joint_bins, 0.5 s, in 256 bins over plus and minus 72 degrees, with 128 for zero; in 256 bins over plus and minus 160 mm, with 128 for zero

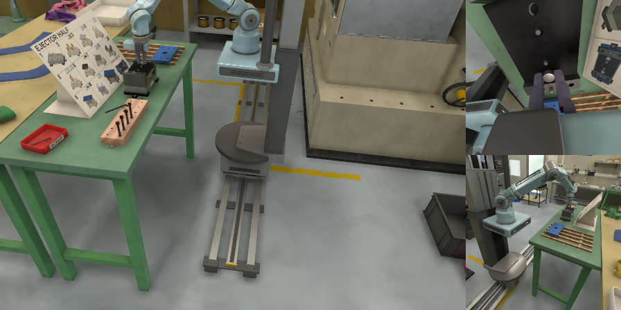R joints -23 53 43 81 -58 71 -38, 473 437 930, 1 1 -100, 100 1 1, 16. Torso joints 515. Base. Camera -108 1834 1597, 9 -77 -63, -99 -15 4

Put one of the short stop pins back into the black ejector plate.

127 129 127 128 128 126 129 1 128 128 128 128
